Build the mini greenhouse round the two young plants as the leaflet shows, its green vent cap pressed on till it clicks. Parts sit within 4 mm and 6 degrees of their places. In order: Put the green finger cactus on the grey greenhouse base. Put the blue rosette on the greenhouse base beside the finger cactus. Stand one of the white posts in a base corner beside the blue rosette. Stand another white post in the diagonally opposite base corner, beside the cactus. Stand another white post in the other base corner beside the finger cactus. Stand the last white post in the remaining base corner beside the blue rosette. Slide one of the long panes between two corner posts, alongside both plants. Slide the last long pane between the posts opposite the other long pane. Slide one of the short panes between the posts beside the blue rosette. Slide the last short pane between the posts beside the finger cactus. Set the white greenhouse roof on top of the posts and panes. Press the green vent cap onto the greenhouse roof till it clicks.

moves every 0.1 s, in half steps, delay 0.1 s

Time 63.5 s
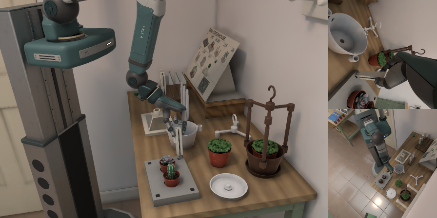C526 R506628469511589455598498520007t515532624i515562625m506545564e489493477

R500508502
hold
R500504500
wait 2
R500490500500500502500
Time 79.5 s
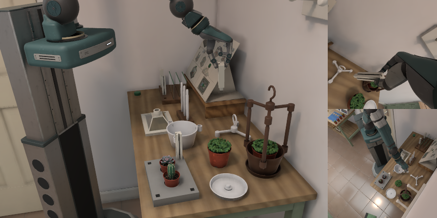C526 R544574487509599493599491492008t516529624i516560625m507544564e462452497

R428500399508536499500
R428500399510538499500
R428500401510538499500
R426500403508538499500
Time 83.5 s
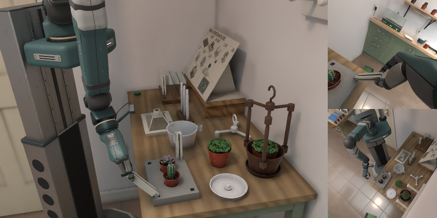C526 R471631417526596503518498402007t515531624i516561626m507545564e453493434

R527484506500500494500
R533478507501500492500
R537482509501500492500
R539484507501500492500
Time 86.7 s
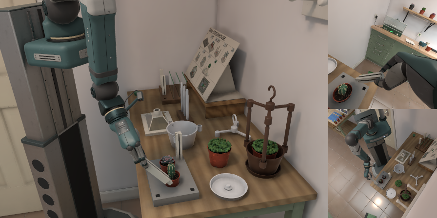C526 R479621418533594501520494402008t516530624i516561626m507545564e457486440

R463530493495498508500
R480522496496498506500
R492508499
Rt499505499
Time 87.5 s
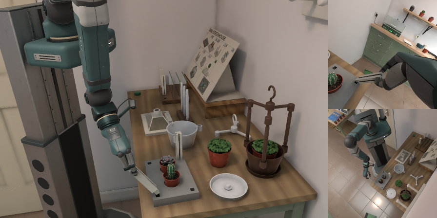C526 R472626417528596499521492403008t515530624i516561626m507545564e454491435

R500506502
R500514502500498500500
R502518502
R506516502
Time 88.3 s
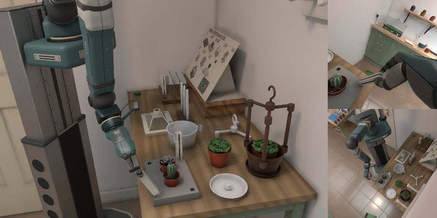C526 R477628418531595499522492403008t515530624i516561626m507545564e457494436

R541488509503500490500
R541492509503500490500
R543494509503500490500
R539498509501500490500t502505499
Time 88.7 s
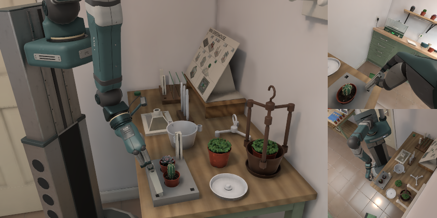C526 R485625420538593501521492403008t515530624i516561626m507545564e461492439

R527504506501500492500
R510506503
hold
R498504500
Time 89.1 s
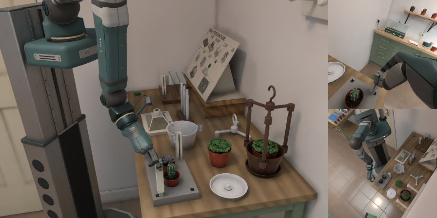C526 R490625421542591502521492402008t517530624i516561626m507545564e464493441

R500504500
hold
R498502500
R498490500
R496480500500500502500
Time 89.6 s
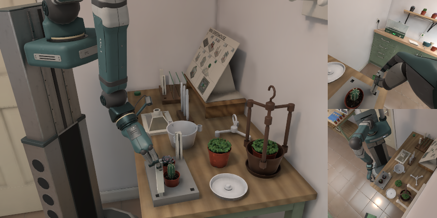C526 R490625421542591502520492402008t517530624i516561626m507545564e464494441

R488484497498500504500
R479496494498500506500t499505499
R484504495
hold
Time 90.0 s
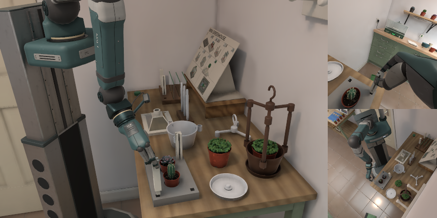C526 R487623420539592501521492403008t516530624i516561626m507545564e462491441

R498500500
hold
hold
hold
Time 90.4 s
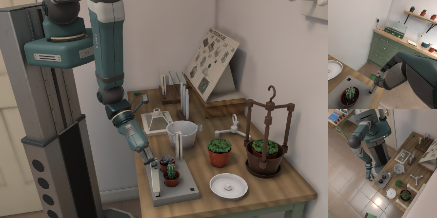C526 R487623420539592501521492403008t516530624i516561626m507545564e461491441

hold
R500504500504504498500
R498508500508508495500
R498510500
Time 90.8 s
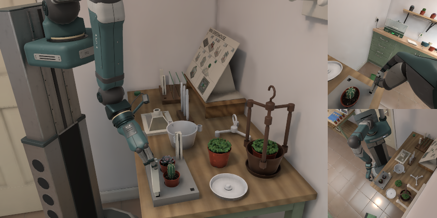C526 R487624420540592502519494402008t516530624i516561626m507545564e461491440

R498508500
R500510500
R500510500
R502512500
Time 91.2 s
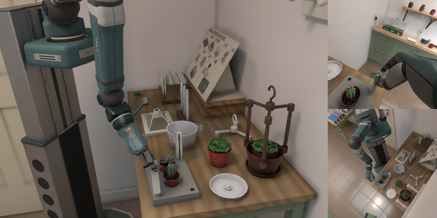C526 R487626420541591503517495402008t516530624i516561626m507545564e462493440

R504512500500500498500
R504512500
R502510500
R500508500
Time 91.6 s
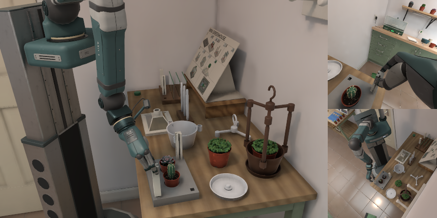C526 R487628420542591503517495402008t516530624i516561626m507545564e463495439

R500506500
R500504500
hold
hold
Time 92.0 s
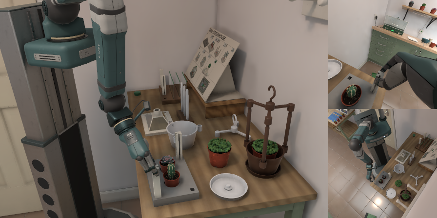C526 R487630420542591503517495402008t516530624i516561626m507545564e463497439

hold
R500484500
R500470500
R500464500
R500470500502500502500
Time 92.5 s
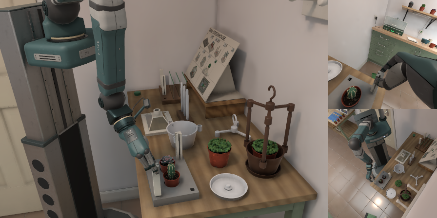C526 R487626420542591503517495402008t515530624i516561626m507545564e462492440

R504482500502496504500
R506494502500494506500
hold
R502500500500498502500
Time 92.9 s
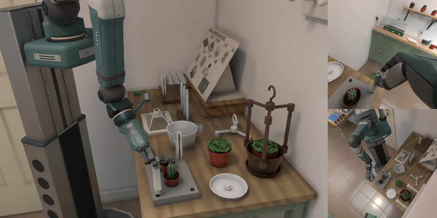C526 R488623420539592504519496402008t515530624i516561626m507545564e461489441

hold
hold
hold
hold
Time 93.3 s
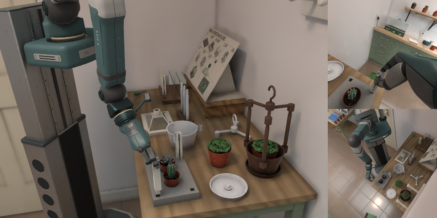C526 R488623420538592504520496402008t515530624i516561626m507545564e462489442

hold
R498506502
R496510504498500500500
R496512502
R498510500
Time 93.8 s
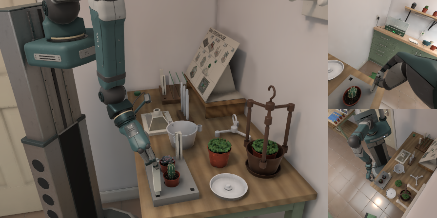C526 R488624421539592504520496402008t515530624i516561626m507545564e462490441

R500510500
R500512500
R500512500
R500512500
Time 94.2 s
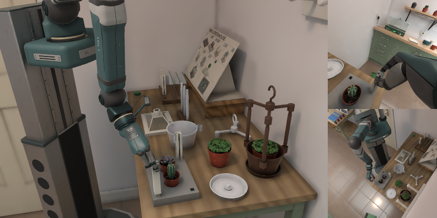C526 R487627421539592504520496402008t515530624i516561626m507545564e462492440

R500510500
R500510500
R500508500
R500506500
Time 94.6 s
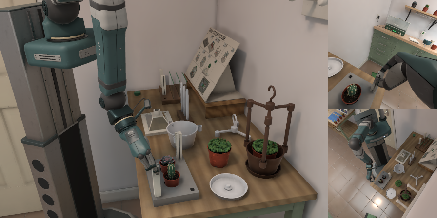C526 R487629420539592504520496402008t515530624i516561626m507545564e463495440

R500504500
hold
Rt501506498
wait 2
R500486500
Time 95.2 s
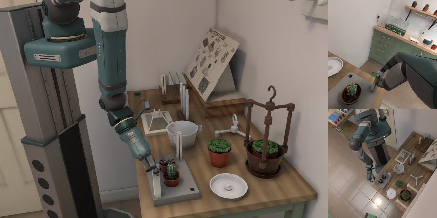C526 R487630420539592504520495402008t515530624i516561626m507545564e463496439

R500472500
R500464500
R500468502
R502480498502500502500
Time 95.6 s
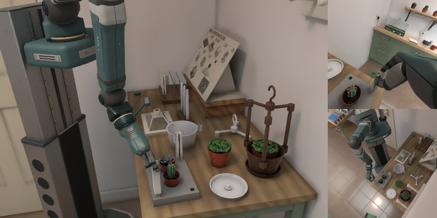C526 R487625420539592504520495402008t516530624i516561626m507545564e462491441

R504494498506502502500
R504500496504502502500
hold
R500500500
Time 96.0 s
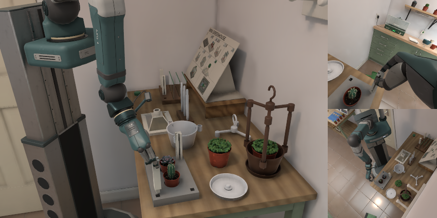C526 R488623420538592506519498402008t516530624i516561626m507545564e461488442

hold
hold
hold
hold
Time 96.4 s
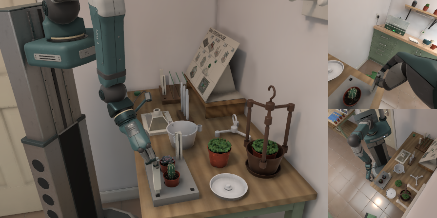C526 R488623420538592506520498402008t516530624i516561626m507545564e461488442

R494502502496502496500
R488504503491502493500
R490508503494502494500
R496508500
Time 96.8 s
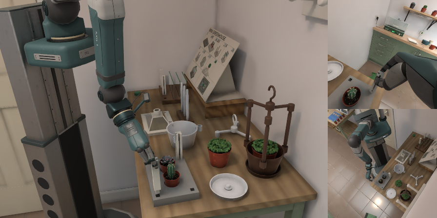C526 R487623420540592503519495402008t516530624i516561626m507545564e461490441

R500510500
R500510500
R500510500
R500510500
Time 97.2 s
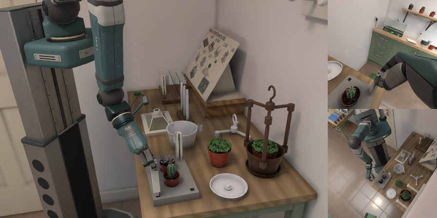C526 R487625420541591502518494402008t516530624i516561626m507545564e462493440

R502512500500500498500
R504512502
R504512502
R502510500
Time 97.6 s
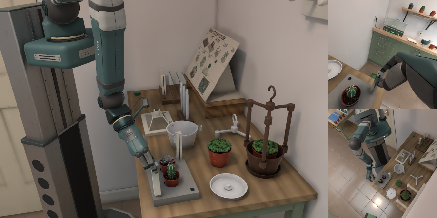C526 R487628420542591502518493402008t516530624i516561626m507545564e463495439

R502508500
R500506500
R500504500
hold
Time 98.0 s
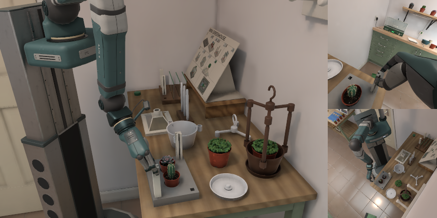C526 R487629420542591502518493402008t516530624i516561626m507545564e463497439

hold
Rt501504500i500495499
Rt500501500i500498500
Rt500499500i500501500
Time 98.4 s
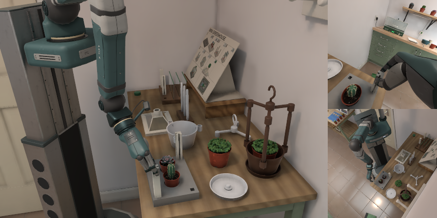C526 R487630420542591502518493402008t516530624i516561626m507545564e463498439

Rt500497500i500503500
Rt500495500i500505500
hold
Rt500499500i500505500m500499503
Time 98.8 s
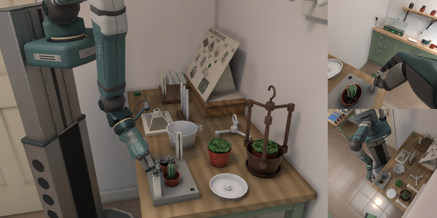C526 R487630420542591502518493402013t516527624i516564626m507545564e463498439

Rm500498504
Rm499499507
Rt500499500m499500506
Rm500501504
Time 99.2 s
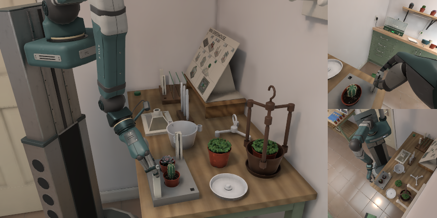C526 R487630420542591502518493402015t516526624i516569626m507543569e463498439

Rm500500502
Rm500500502
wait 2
R500476500
R502454504t500499500i500501499
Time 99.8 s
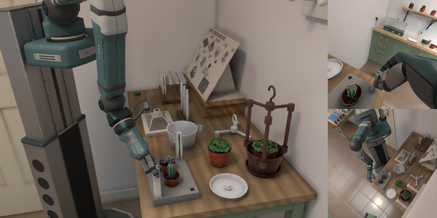C526 R487630420542591502518493402017t515525624i516569626m506543574e463498439

R508450519500496500500
R515460541500490500500
R529468568500482500500
R539470587500476500500
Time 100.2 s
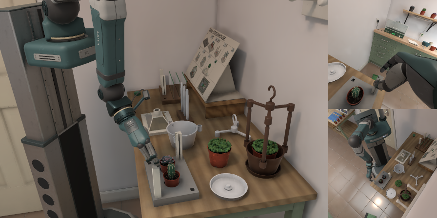C526 R489621424542591503521493403018t515524624i516570625m506543574e463489443

R544468601500472500500
R544470605500472500500
R543476609502470498500
R541484611502468500500
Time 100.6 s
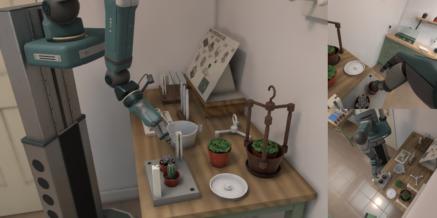C526 R496614443540591510539493408018t515524624i516570625m506543574e471483455

R535494614500468500500
R529504616500466500500
R521516617502466500500
R517526617502468500500
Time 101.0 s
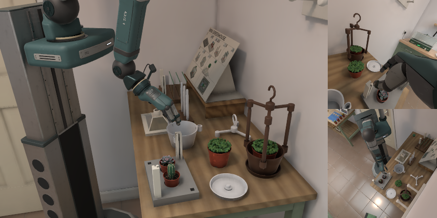C526 R503613466537591519559493419018t515524624i516570625m506543574e480482469

R511532615502468498500
R509534610500468498500
R507528592500472500500
R507520570500478500500
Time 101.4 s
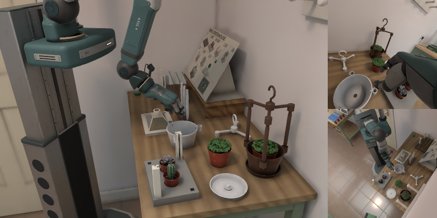C526 R505619489532591527576493435018t515524624i516570625m506543574e490490485

R503512540502488500500
R501504516
R500500504
hold
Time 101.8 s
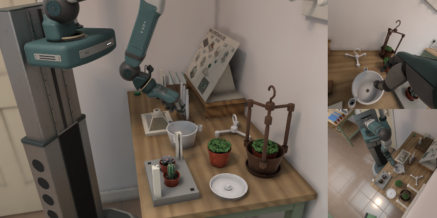C526 R506622499529591530582493443018t515524624i516570625m506543574e493493493

B499500500
B492500500
B478500500
B462500500
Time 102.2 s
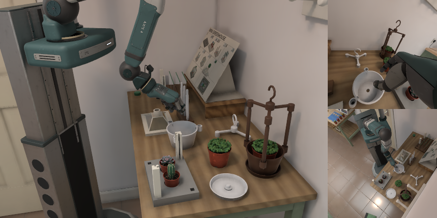C526 R505622499528591531582494443018t515524624i516570625m506543574e490493494

B449500499
B442500499
B441500499
B446500500
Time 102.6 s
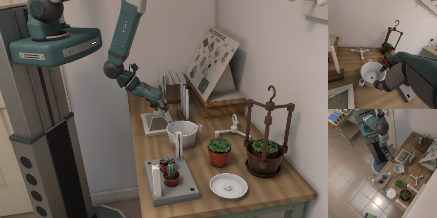C526 R488621507529591531582493443018t515524624i516570625m506543574e475493500

B454500500
B467500500
B483500500
hold
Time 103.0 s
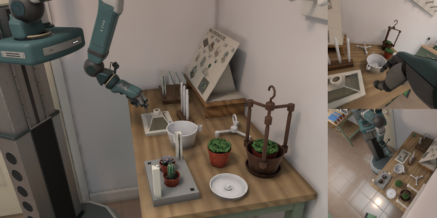C526 R469621514529591530582493442018t515524624i516570625m506543574e457493508

hold
hold
hold
hold
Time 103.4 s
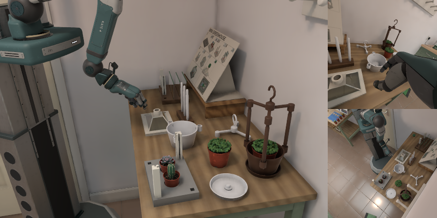C526 R469622514529591531582493442018t515524624i516570625m506543574e456493508

hold
hold
hold
hold
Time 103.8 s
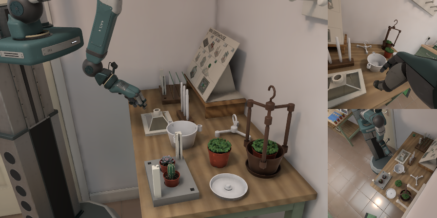C526 R469622514529591531582493443018t515524624i516570625m506543574e456493508

R516492519500494500500
R533484539500488500500
R551474562502482500500
R560470575502480502500
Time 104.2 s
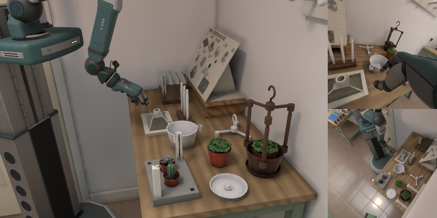C526 R472620518528591532584493446018t515524624i516570625m506543574e455491512

R567468583502478502500
R569466585502480500500
R569466585504482500500
R567466585504484500500
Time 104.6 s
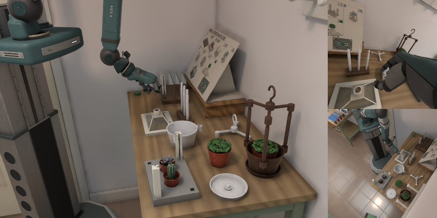C526 R485614534522590537591495459018t515524624i516570625m506543574e451481524

R565468585502484502500
R565468585502484502500
R559474592502484500500
R548482596504484500500
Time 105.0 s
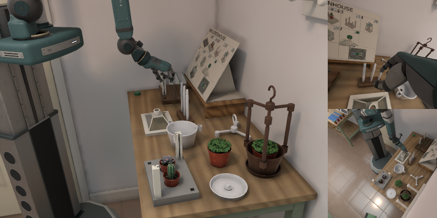C526 R499607551516590540595496469018t515524624i516570625m506543574e447476533

R532494604504484502500
R517506607502482502500
R498518606502482502500
R484528606502482500500
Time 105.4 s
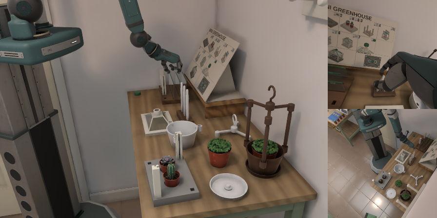C526 R506606572511589543598498481018t515524624i516570625m506543574e445477543

R474534602502482500500
R470536603502482502500
R470538601502482502500
R470538601502482502500
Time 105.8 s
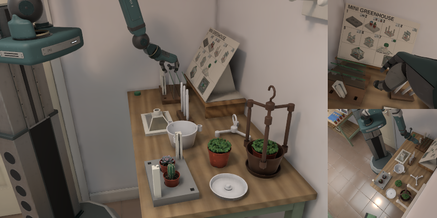C526 R502612593504589545600499494018t515524624i516570625m506543574e444484555

R470538601502484502500
R470536597502484502500
R474528580502488500500
R481520558502490500500
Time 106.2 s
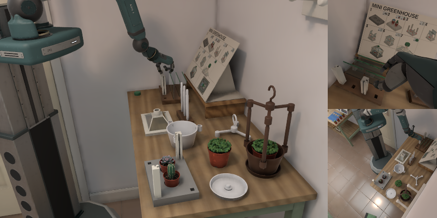C526 R496620614497589546600500506018t515524624i516570625m506543574e442493566

R488510531
R495504510
hold
hold
